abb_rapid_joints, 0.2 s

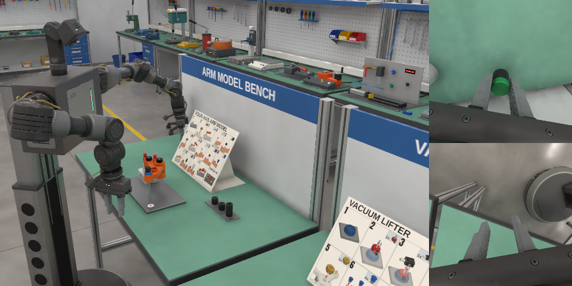R joints 115 55 -125 127 -71 3 80, 411 -369 197, 0 0 -100, -98 22 0, 36. L joints 84 84 -121 69 -49 12 94, 331 754 47, 10 2 -99, -26 97 0, 27. Torso joints 790. Base. Camera 968 -1509 907, -18 92 -36, 98 19 0
T_ROB_R: MoveAbsJ [114.8,55.5,-124.9,126.9,-70.7,2.7,80.4], vmax, fine, tool0;
T_ROB_R: g_MoveTo 35.8;
T_ROB_L: MoveAbsJ [84.3,84.5,-120.9,68.5,-49.3,11.8,94.1], vmax, fine, tool0;
T_ROB_L: g_MoveTo 26.7;
Set_torso [790.0];
Set_base [0.0,0.0,0.0];

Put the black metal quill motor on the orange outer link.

T_ROB_R: MoveAbsJ [114.8,55.5,-124.9,126.9,-70.7,2.7,80.3], vmax, fine, tool0;
T_ROB_L: MoveAbsJ [90.7,88.6,-116.0,75.8,-59.6,6.0,90.4], vmax, fine, tool0;
T_ROB_L: g_MoveTo 0.3;
